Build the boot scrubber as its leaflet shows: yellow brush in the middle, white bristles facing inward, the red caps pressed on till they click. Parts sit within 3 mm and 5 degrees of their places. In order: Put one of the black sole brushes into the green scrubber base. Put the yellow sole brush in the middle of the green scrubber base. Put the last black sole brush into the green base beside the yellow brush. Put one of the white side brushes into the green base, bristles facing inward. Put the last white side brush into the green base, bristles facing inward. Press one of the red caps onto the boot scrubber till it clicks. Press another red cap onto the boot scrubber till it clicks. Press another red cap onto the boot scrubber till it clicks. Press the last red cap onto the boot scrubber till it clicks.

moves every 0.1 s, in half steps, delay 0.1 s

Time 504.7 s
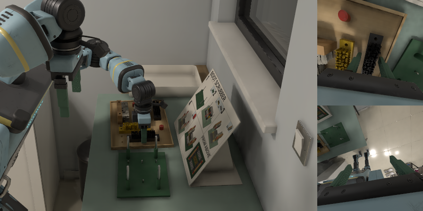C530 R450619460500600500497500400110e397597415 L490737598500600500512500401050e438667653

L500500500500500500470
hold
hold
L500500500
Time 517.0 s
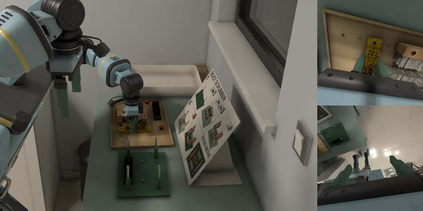C530 R450619460500600500497500400110e398598416 L477737614500600500490500599031e421668664

L501430499e494478503
L500410494500496500500e501470499
L504400482500488500500
L505408466501480501500
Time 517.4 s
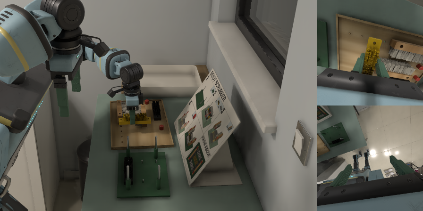C530 R450619460500600500497500400110e397597415 L478721613501600500487500599031e421663664

L510430453501472501500
L511458443500466500500
L511480441500464500500
L512490439500464500500
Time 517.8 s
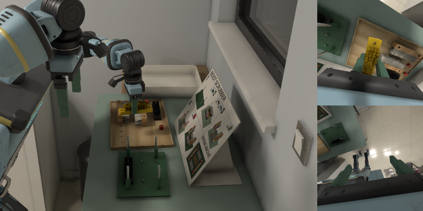C530 R450619460500600500497500400110e397597415 L479708604500600500469500595031e428660660

L512494439500462500500e545488469
L512496439499462499500e544486464
Re500500500 L512496439499464499500e542490466
L512498439499464501500e542490463
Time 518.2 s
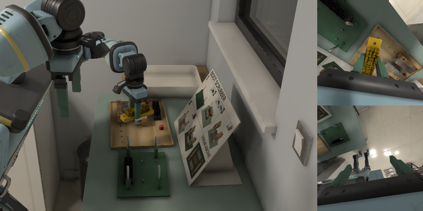C530 R450618460500600500497500400110e397596415 L482706589501600500441500581031e440657651

L511500441499464501500e542498460
L514494441499462499500e541494456
L511498441500462500500e539492455
L511498441500462500500
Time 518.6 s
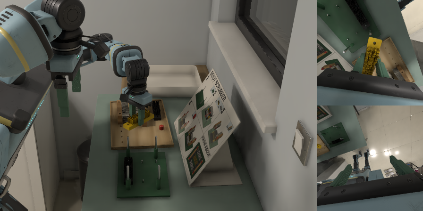C530 R450618460500600500497500400110e397596415 L485706576500600500422500562031e449656642

L511500441500464500500
L512500439499464499500
L512500439499464499500
L511500441500464500500
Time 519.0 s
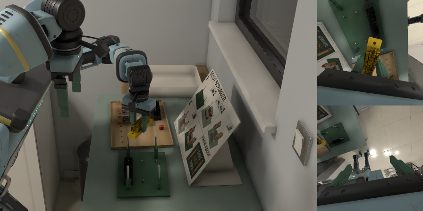C530 R450619460500600500497500400110e397597415 L487706563500600500408500538031e456655632

L511500441500462500500
L512502439500462500500e525492449
L512502442499464499500e522490449
L511502446499466499500
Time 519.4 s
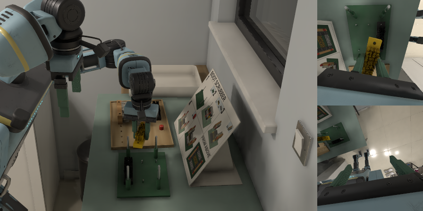C530 R450619460500600500496500400110e397597415 L490706552500600500401500515031e461655623

L508506458500474500500
L506512472500482500500
L503510486
L501506496
